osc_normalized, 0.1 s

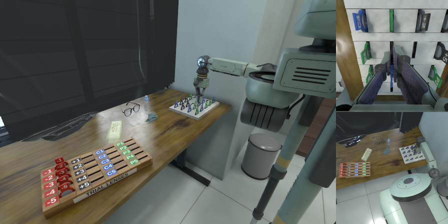R 593 -413 63, 0 0 -100, 99 -10 0, 3. Base. Camera 237 523 451, 49 -75 -44, -83 -55 2

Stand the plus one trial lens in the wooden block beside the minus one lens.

[0.000, 0.000, 0.037, 0.000, 0.000, 0.000, 1.00, 0.000, 0.000, 0.000]
